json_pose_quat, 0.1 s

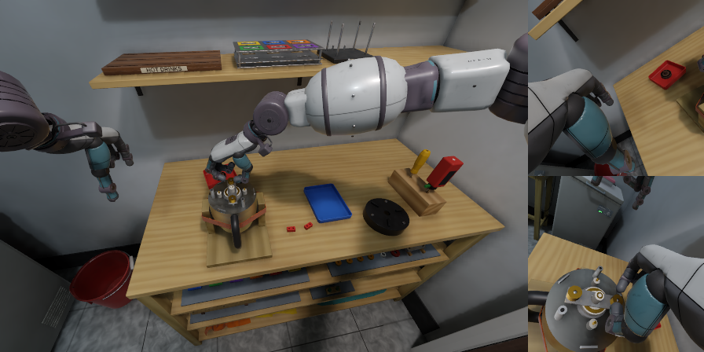R 667 9 190, 1 3 -100, 34 94 3, 10, tips 24 37 133, 26 80 135, 9 54 93. L 637 272 279, 0 0 -100, -100 0 0, 72, tips 22 5 153, 21 -120 154, 8 -54 93. Base. Head -10 42. Camera 203 -15 619, 73 -13 -67, -17 -99 0
{"right": {"position": [0.667, 0.009, 0.190], "rotation": [0.003, 0.172, 0.985, 0.016], "gripper": 0.010, "thumb": [0.024, 0.037, 0.133], "index": [0.026, 0.080, 0.135], "middle": [0.009, 0.054, 0.093]}, "left": {"position": [0.637, 0.272, 0.279], "rotation": [0.001, -0.708, 0.706, -0.001], "gripper": 0.072, "thumb": [0.022, 0.005, 0.153], "index": [0.021, -0.120, 0.154], "middle": [0.008, -0.054, 0.093]}, "base": [0.000, 0.000, 0.000], "head": [-0.173, 0.734]}

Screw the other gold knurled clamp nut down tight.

{"right": {"position": [0.667, 0.008, 0.189], "index": [0.026, 0.078, 0.135]}, "left": {"gripper": 0.071, "thumb": [0.022, 0.004, 0.153], "middle": [0.008, -0.054, 0.092]}, "head": [-0.176, 0.734]}
